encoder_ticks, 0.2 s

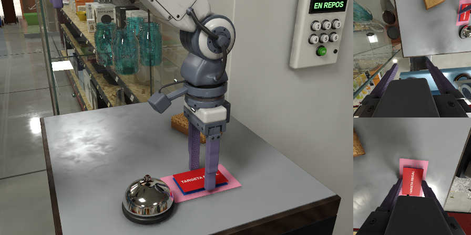R joints -2 32 102 0 46 2, 720 -170 22, 0 0 -100, -1 -100 0, 53. L joints -5 -12 104 0 88 5, 538 161 289, 0 0 -100, 0 -100 0, 80. Torso joints 934. Camera 479 -627 370, 35 83 -42, 92 -39 0
2026,2411,3204,2048,2576,2074,53,1987,1912,3234,2048,3047,2109,80,934

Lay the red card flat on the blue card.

2026,2417,3207,2048,2566,2074,49,1987,1912,3234,2048,3046,2109,80,934
